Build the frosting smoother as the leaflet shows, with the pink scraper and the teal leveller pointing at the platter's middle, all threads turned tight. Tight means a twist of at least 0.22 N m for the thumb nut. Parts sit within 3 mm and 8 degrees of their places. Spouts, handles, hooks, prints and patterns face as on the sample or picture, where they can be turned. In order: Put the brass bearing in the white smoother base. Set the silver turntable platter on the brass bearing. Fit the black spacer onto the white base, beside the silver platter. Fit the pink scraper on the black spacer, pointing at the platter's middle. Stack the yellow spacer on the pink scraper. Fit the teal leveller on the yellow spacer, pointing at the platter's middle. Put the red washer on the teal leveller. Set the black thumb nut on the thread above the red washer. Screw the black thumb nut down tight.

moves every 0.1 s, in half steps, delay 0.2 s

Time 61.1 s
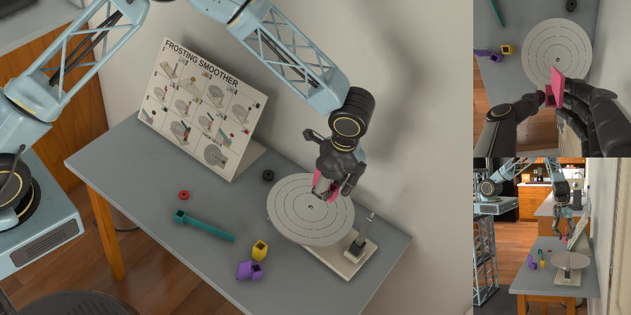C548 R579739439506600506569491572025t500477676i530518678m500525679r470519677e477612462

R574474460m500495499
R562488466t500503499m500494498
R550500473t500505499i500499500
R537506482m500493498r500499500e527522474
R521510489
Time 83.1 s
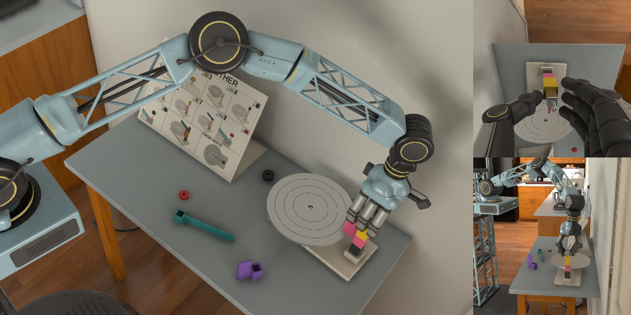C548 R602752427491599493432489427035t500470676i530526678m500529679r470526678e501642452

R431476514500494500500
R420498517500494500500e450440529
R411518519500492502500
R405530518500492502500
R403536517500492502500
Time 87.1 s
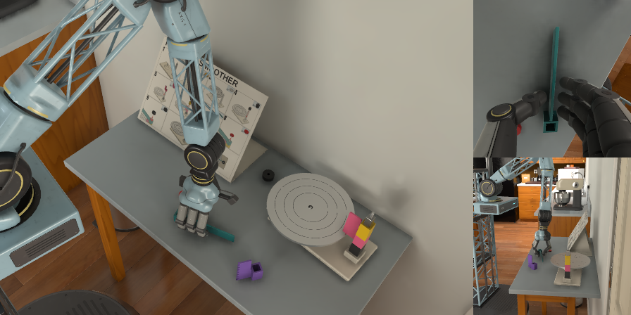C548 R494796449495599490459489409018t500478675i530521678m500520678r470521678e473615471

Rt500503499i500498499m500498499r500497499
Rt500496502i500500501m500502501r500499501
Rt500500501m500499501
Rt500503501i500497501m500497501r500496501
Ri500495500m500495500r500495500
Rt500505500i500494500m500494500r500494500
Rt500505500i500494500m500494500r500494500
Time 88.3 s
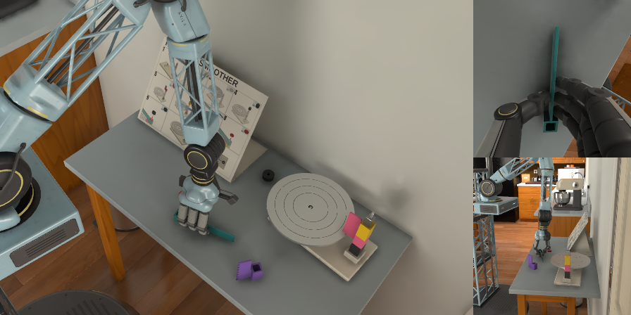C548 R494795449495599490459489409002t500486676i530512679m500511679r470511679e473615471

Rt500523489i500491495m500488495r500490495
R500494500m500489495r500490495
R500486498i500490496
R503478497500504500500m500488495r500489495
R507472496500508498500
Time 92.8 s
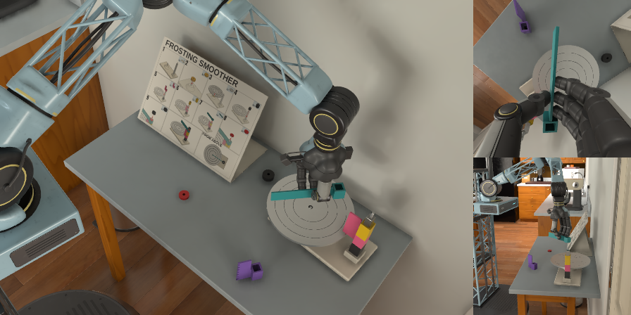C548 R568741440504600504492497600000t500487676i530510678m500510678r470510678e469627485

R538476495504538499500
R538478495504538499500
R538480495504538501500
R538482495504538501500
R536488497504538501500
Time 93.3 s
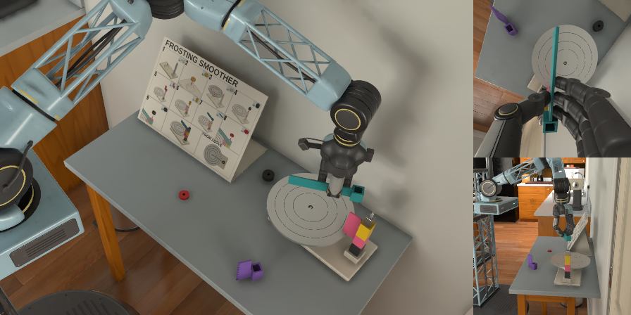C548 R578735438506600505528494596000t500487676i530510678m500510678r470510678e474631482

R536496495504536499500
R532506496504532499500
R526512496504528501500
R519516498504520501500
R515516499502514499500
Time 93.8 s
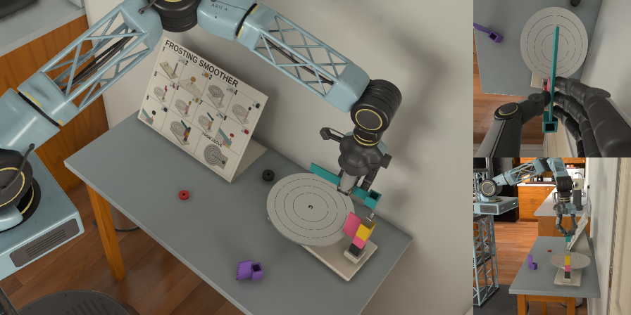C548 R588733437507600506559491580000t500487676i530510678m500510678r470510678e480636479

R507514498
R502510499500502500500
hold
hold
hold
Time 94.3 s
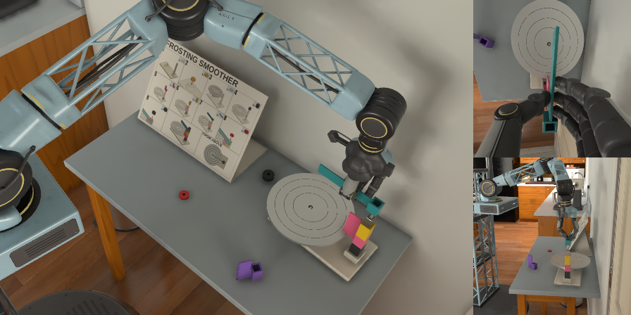C548 R591737437507599507568490573000t500487676i530510678m500510678r470510678e483640478

R500502500500500498500
R500508500
R498516501
R498522501500500498500
R498528501
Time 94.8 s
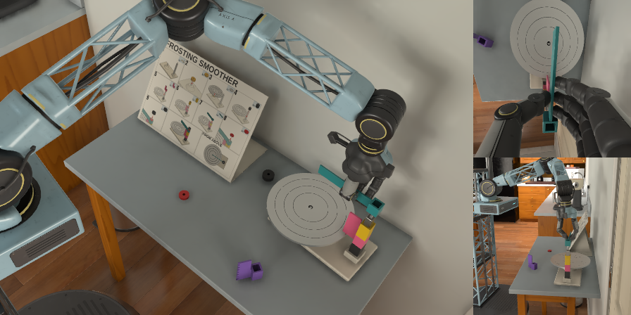C548 R591737437508599508568489573000t500487676i530510678m500510678r470510678e483640478

R498530500
R500532500
R500534500
R500532500
R498530500
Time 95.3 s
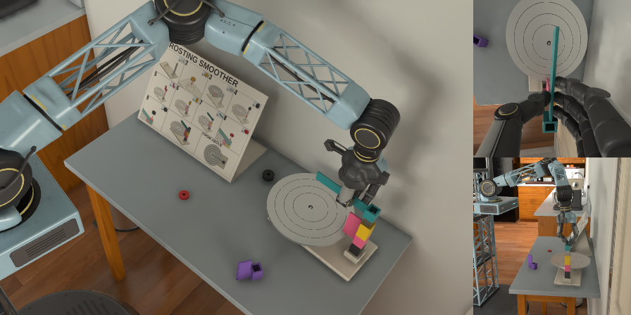C548 R591745437508599508568489573000t500487676i530510678m500510678r470509678e484644479

R498520501
R498512501
hold
hold
hold
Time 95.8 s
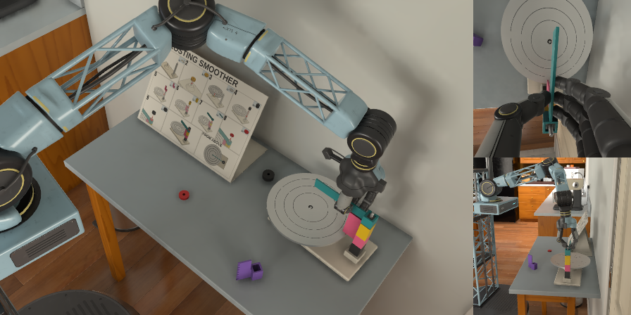C548 R591751437509599507567489573000t500487676i530510678m500510678r470509678e485647479

Rt500514494i500495498m500492497r500496499
Rt500496503i500524507m500514505r500522507
Rt500459509i500570503m500534507r500571504
Rt500431504i500597489m500562504r500599488
Rt500434501i500591474m500567496r500592474
Rt500453494i500555474
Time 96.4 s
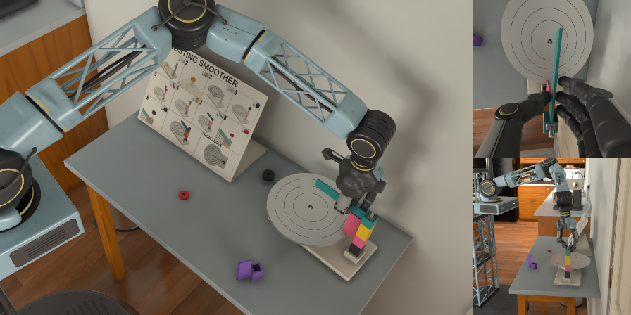C548 R591752437509599508568489573015t500482679i530532685m500521683r470530685e485647479

Rt500472492m500527493
Rt500484494i500510492r500510492
Rt500492497
R500496500t500498498m500497499
R498488500t500504499m500493500
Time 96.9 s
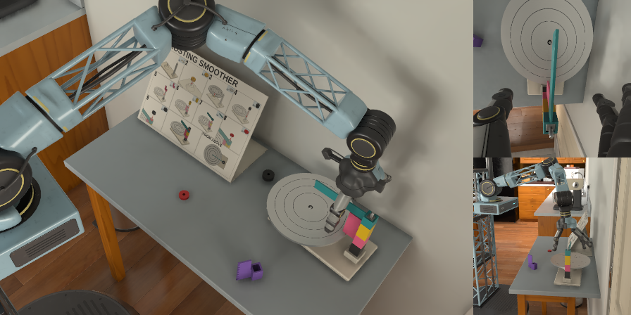C548 R591751437509599508568489573152t500413678i530622659m500589679r470622659e485647479

R491478502500498500500t500507499m500490500
R480470507500494500500t500509499m500490499
R466462512498490500500t500510499m500489499
R451458517498486500500t500509500m500489500
R434462525498480501500t500507500m500490500
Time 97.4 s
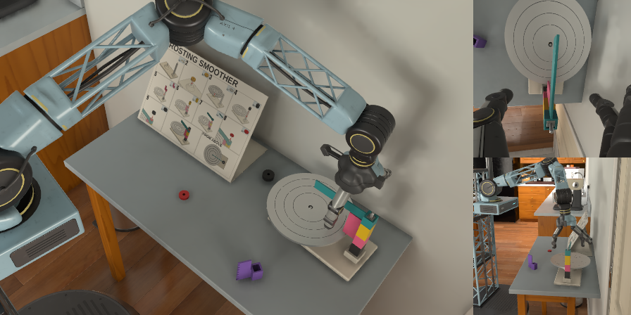C548 R589747438509599508566488574139t500417676i530625657m500579679r470625657e483644480

R417472529496474501500t500506500m500489500
R408488531496472501500t500507500m500489500
R403504534496470501500t500507500m500488500
R401520533495470503500t500508499m500488500
R403530534495470503500t500509499m500488500
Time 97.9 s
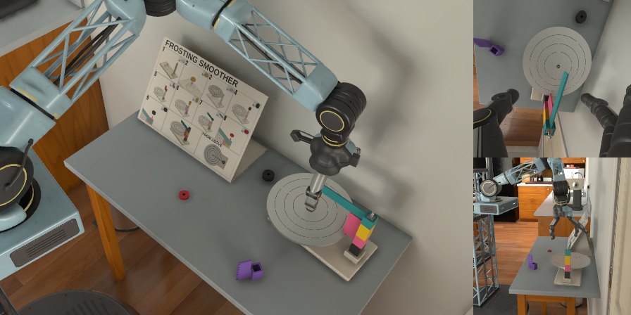C548 R570739444508599507550490586112t500428676i530625657m500563678r470625657e468631489

R403538534497472503500t500509499m500488496
R403542534497472503500t500509500m500488491
R405544532496470501500t500509500m500488486
R405544532496470501500t500510501m500489486
R406544532498472501500t500510500m500496492
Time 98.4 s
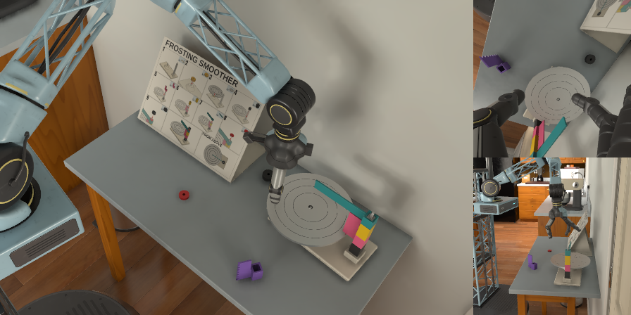C548 R544748453505600506525493597082t500439675i530625657m500544674r470625657e450624497

R406546530497472503500t500510496m500496495
R408550531497472503500t500511490
R410554531498474501500t500511486
R412556530500474502500t500511485
R415558528500474502500t500504492
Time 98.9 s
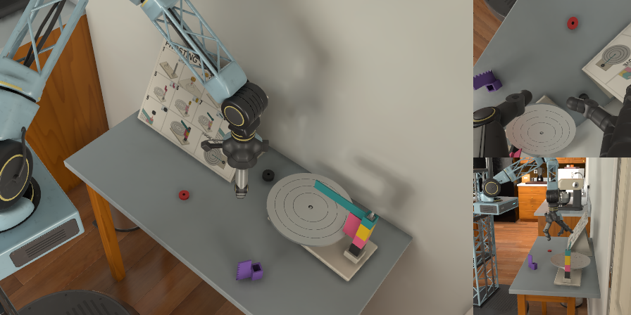C548 R518761462503600504497496600056t500454673i530625657m500533660r470625657e435622503

R417562529498474501500t500502496
R415562528498474501500t500500498
R419560527500476502500t500502499e465528524
R428558523500480502500t500499503i500499501m500497499
R441552521500482502500t500501502i500497503m500494498r500497502
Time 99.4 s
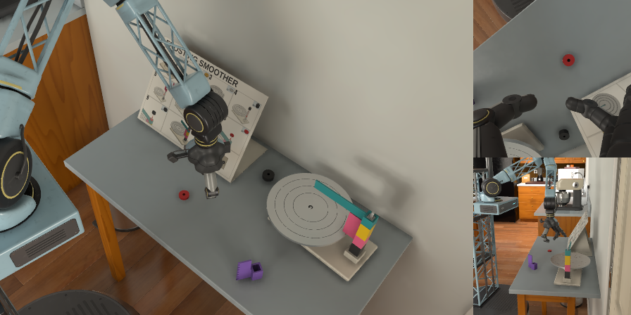C548 R495777470501600503473498596046t500463658i530625657m500533660r470625657e425624508

R455542516500486502500t500501500i500499500m500501500r500500499
R471530509500490502500t500502498m500499500r500499500
R484520504i500502498m500503501r500502498
R491512502m500502501r500502499
hold
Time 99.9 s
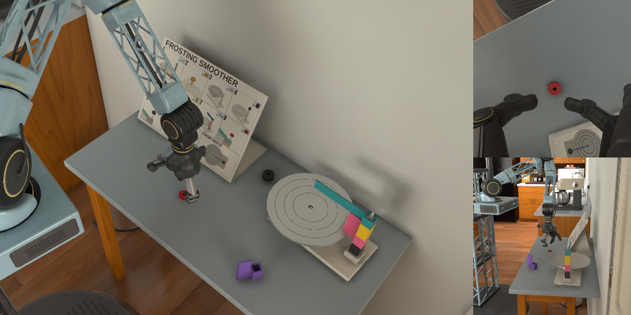C548 R481789475499600502459498591043t500464659i530622659m500531659r470623658e418632513

hold
hold
R504508501
R505518503
R505532505
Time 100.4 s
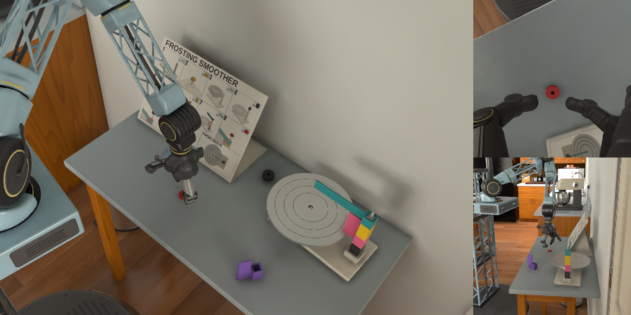C548 R480791476499600502458498591044t500465658i530625657m500532660r470625657e418633514

R504540507e509540515
R501540502e509542515
R500532502e508532510
R500522500
R500512500
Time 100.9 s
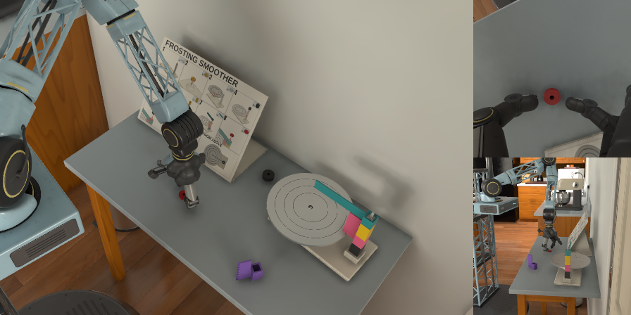C548 R481799477499600502458498591044t500465658i530625657m500532660r470625657e421641517

hold
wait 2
Rt500504501m500497500
Rt500506501m500495500
hold
Rt500505500m500495500
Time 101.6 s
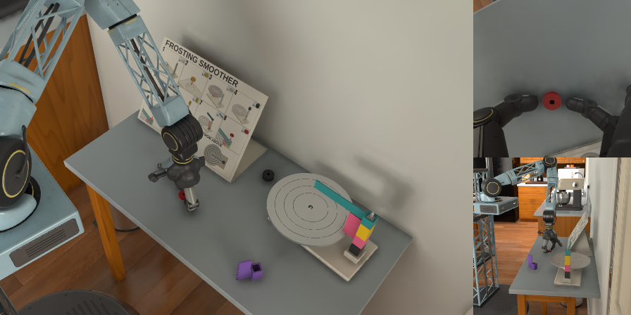C548 R481802477499600502459498591043t500466657i530625657m500532660r470625657e421643517

Rm500495500
Rt500503500m500495500
Rm500495500
Rt500503500m500495500
Rt500499500m500498499
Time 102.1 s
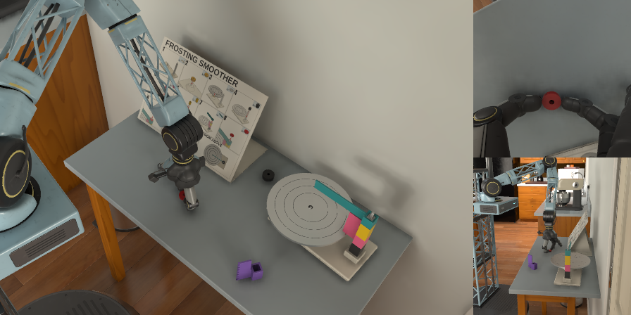C548 R481802477499600502459498591030t500471657i530625657m500525660r470625657e421643517

Rt500503499i500495505m500494497r500497503
Rt500505498i500493506m500490495r500493506
Rt500507498i500493506m500489495r500491508
Rt500508497i500492506m500489495r500492507
R500500500t500506498i500492506m500492497r500492506
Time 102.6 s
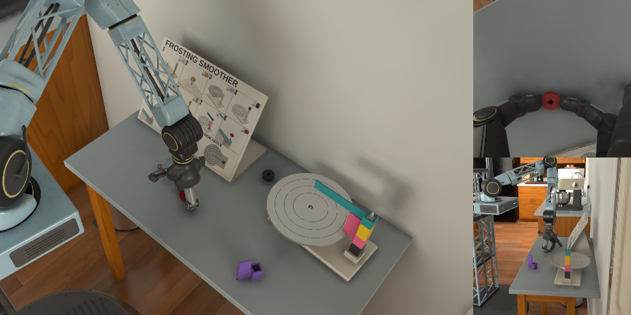C548 R481802477499600502459498591026t500472657i530622660m500521659r470623659e421643517

R500496498t500503499i500492506m500496499r500494504
R499490496t500503500i500493505m500497500r500498501
R502482492i500497502r500503498
R511470490498504500500t500504499m500496499
R524456487500512500500t500504499i500499500m500494498
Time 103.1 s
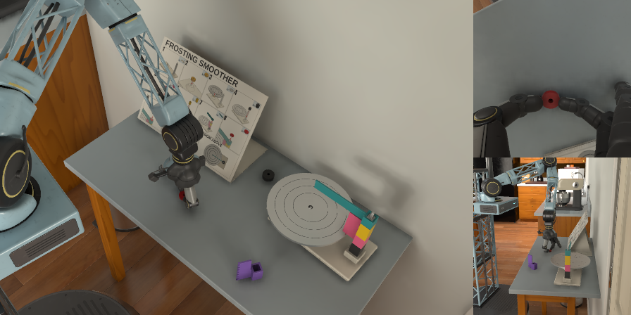C548 R481801477499600502458497591024t500473657i530612667m500520659r470611668e422642517

R538446480500516500500t500505498i500498501m500493497r500502498e515460479
R552440474500522500500i500497502m500492497e520462478
R565438471498528500500t500506498i500496502m500491496r500498501
R576436469498530500500i500495503m500490496r500495503
R582436467500532502500t500507497i500495503m500489495r500492505
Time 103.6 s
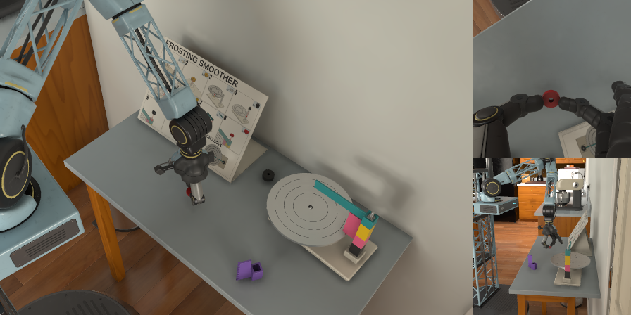C548 R488789472500600502469498595023t500474658i530609669m500520660r470614666e425633512

R584436467500534500500t500508497i500495503m500488495r500492505
R584436467498534500500t500509496i500495503m500487494r500492505e531490483
R584436467498534500500i500495503r500492505e531496485
R584436467500534500500i500495502m500486493r500493504e535498484
R585436465500532500500
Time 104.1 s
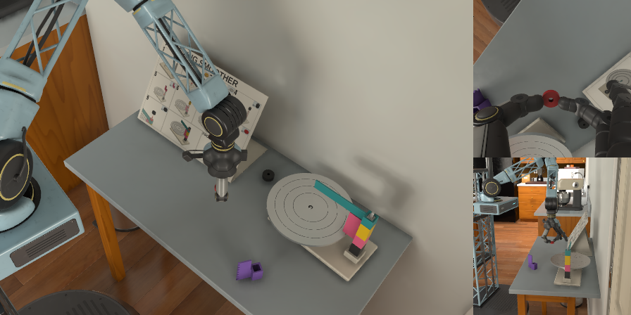C548 R510772463500600502499498600023t500474658i530602673m500520660r470606671e435626506

R584436467500532500500
R584438467500534500500i500498501r500497501
R584438467500534500500
R584442467500534500500i500498501r500497501
R587448466500534500500r500497501
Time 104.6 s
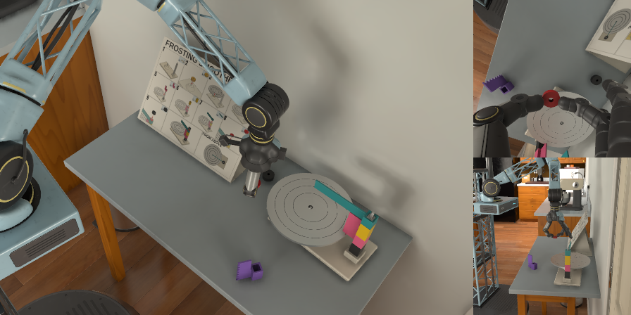C548 R533754454500600502531498595023t500474658i530597675m500520660r470599675e445626500

R589458464500534498500
R592466463500536498500
R592476463500538498500
R594486463500538500500
R596492462500538500500
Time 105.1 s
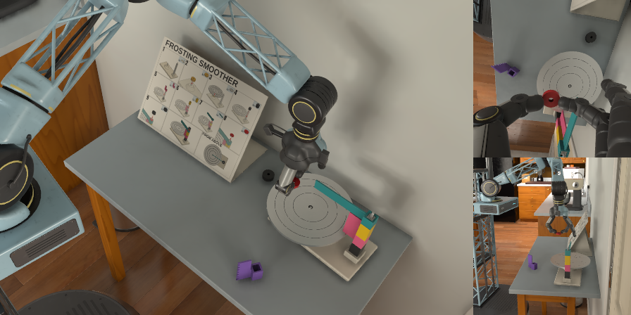C548 R556741445501600501560499580023t500474658i530595676m500520660r470595676e460630494

R596494462500538498500
R594496461501538496500
R594498463501536496500
R587504466500534498500
R575512471500530498500
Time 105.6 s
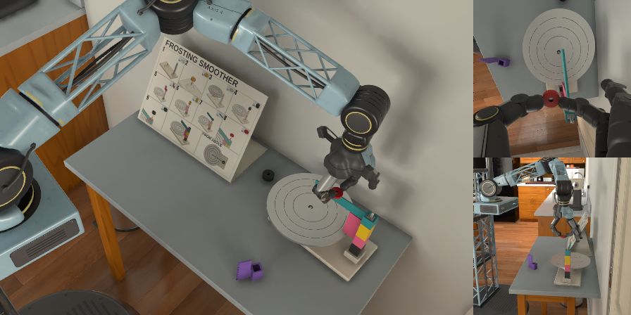C548 R582738435501600500584499554023t500474658i530595676m500520660r470595676e480642483

R559516478502522499500
R541516485503516497500
R525516490501510496500
R511512497
R504508501
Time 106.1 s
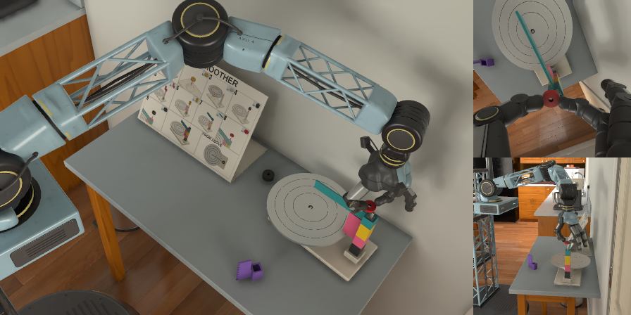C548 R600741427501600500595499531023t500474658i530595676m500520660r470595676e494652471

hold
hold
R498498500
hold
hold
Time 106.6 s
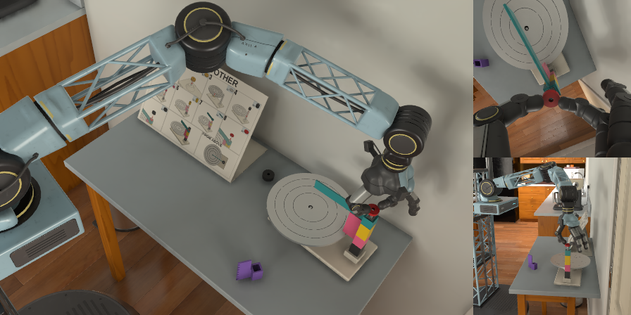C548 R602743427502600501596498529023t500474658i530595676m500520660r470595676e495654470

R500500500
hold
R500500500500502500500
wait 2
R502502500496500499500
R502504500493500496500
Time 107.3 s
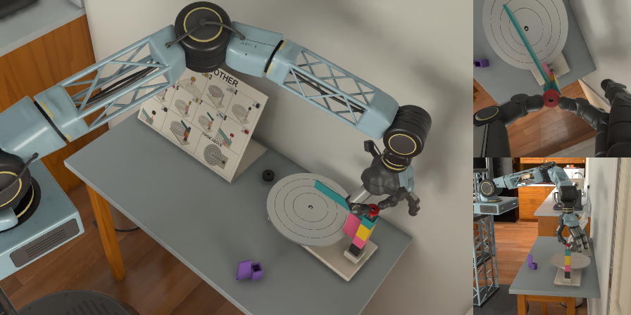C548 R602743427502600501596498529023t500474658i530595676m500520660r470595676e495654470

R501508502493500496500
R501510502494500499500
R502510500496500499500
R500508500
hold
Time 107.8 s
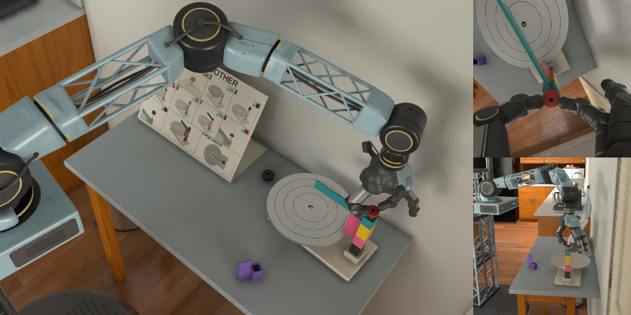C548 R602744427504600495596497529023t500474658i530595676m500520660r470595676e493656473

hold
hold
R500506500
R500510500
R498514501
R498516501t500509495m500487494
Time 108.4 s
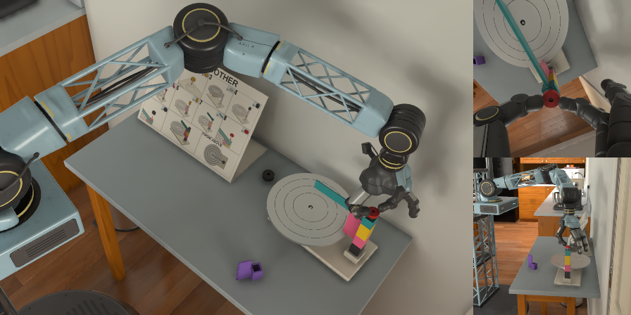C548 R603746427505600495596497529023t500474658i530595676m500520660r470595676e493657473

R498514501
R500510502
hold
hold
hold
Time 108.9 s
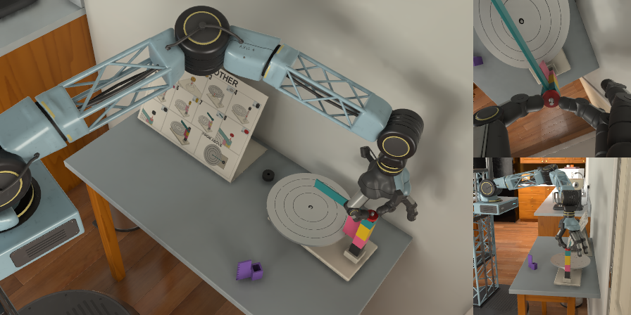C548 R603749427505600495596497529023t500475658i530595676m500521661r470595676e494658473

Rt500505498m500493497
R498500501t500501500m500499500
Rt500499500m500501500
R500498502
R500498500t500498500m500502500
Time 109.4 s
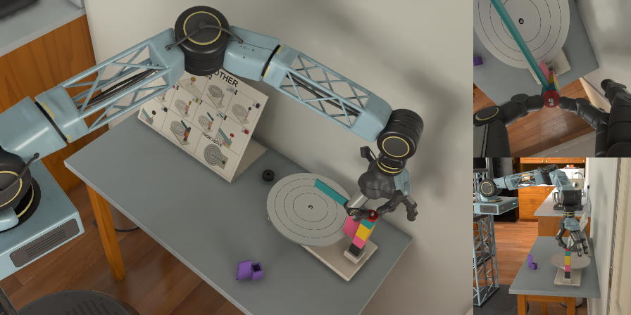C548 R603749427505600495596497529023t500475658i530595676m500521661r470595676e494658473

R500496498t500498500
R500490498500498500500t500495500i500514492m500506500r500514493
R498484501t500492500i500517491m500508499r500520489
R495480505500494500500t500490501i500517490m500511499r500522487
R492478508500488502500t500491503i500515490m500510501r500516489
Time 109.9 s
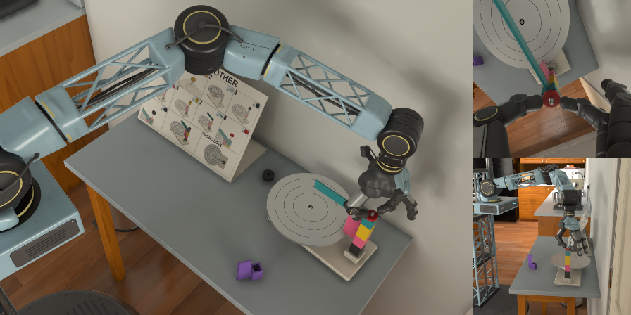C548 R602748427505600495596497529027t500473658i530596675m500523661r470596675e494658473

R489474512500480502500t500495501i500513490r500512491
R486476515501474502500i500511492m500503501
R481482520501468504500i500507494r500505496
R478490523501466504500
R477494525501464504500
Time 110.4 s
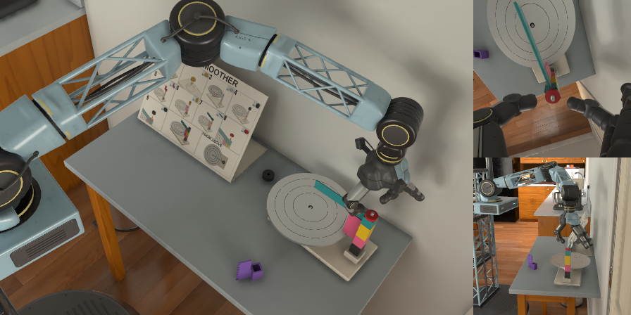C548 R600742429504600496590498543049t500463659i530621660m500535662r470622659e491653475

R476496523499462504500
R476498523500462502500i500503497r500501499
R475500525501462502500i500503497
R476500523501462504500i500503497
R478498523501462504500i500506494r500502498
